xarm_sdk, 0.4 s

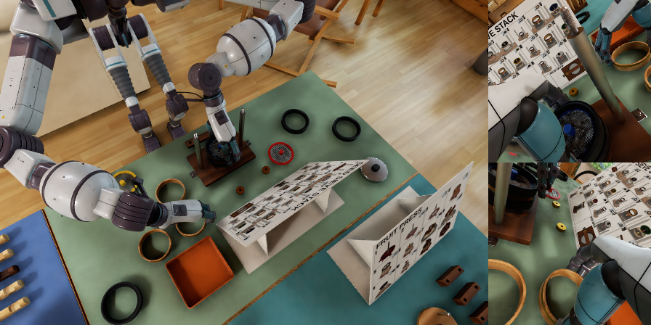R 861 -115 30, 0 0 -100, 34 94 0, 92, tips 21 1 154, 34 114 155, 9 114 155. L 695 92 86, 0 0 -100, -100 -8 0, 110, tips 21 7 153, 33 -126 155, 9 -121 154. Base. Camera 1147 -133 937, -37 27 -89, 51 86 5
right.set_servo_cartesian([860.8, -115.2, 30.5, -179.9, -0.1, 160.4])
right.set_gripper_position(659)
right.move_thumb(21.3, 1.2, 153.9)
right.move_index(33.9, 113.6, 154.8)
right.move_middle(9.0, 114.2, 154.7)
left.set_servo_cartesian([694.7, 91.6, 86.4, 179.8, 0.0, -85.2])
left.set_gripper_position(782)
left.move_thumb(20.9, 6.6, 153.1)
left.move_index(33.2, -125.9, 155.0)
left.move_middle(8.5, -120.7, 153.8)
base.move(0.0, 0.0, 0.0)

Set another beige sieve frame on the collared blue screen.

right.set_servo_cartesian([855.0, -101.6, 65.1, -179.9, -0.1, 156.4])
right.set_gripper_position(554)
right.move_thumb(21.4, 14.8, 154.9)
right.move_index(32.9, 108.0, 155.8)
right.move_middle(8.9, 105.9, 154.5)
left.set_servo_cartesian([694.1, 91.5, 99.7, 179.5, 0.0, -85.2])
left.set_gripper_position(850)
left.move_thumb(21.7, 15.4, 151.2)
left.move_index(33.1, -130.2, 152.9)
left.move_middle(8.5, -130.4, 153.8)
base.move(-0.1, 0.0, 0.0)
